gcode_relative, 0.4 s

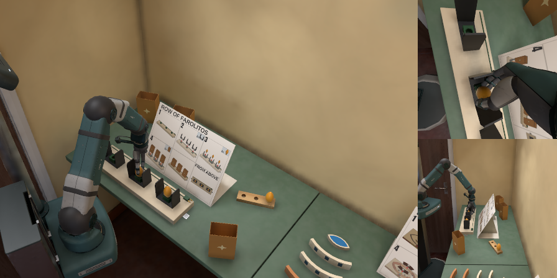R 366 314 89, -31 -51 -80, 42 68 -60, 33, tips 15 23 126, 25 70 127, 7 70 127. Base. Camera 42 -846 1451, 35 61 -70, 88 -48 2

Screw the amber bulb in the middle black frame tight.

G91 G1 X0.4 Y-0.2 Z0.2 A0.0 B-0.1 C-6.4 S16.0
M100 (thumb) 2.1 23.1 -10.4
M100 (index) -1.6 -9.7 -3.9
M100 (middle) -1.0 -9.1 -5.3
